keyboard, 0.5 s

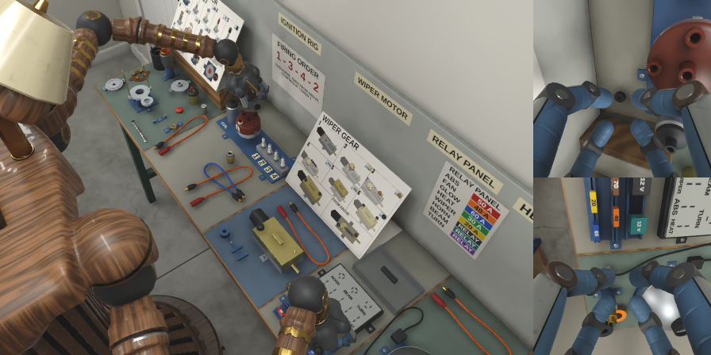R 141 1179 405, 24 97 -1, 96 -24 -17, 30, tips 0 -25 179, 25 0 179, 0 25 179, -25 0 179. L -66 1187 1334, 27 92 27, -13 32 -94, 37, tips 0 28 179, 28 0 179, 0 -29 178, -28 0 179. Base. Camera 1338, -1 78 62, 100 1 0

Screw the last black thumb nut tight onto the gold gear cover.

L> d6 f42 w69 k12 j11
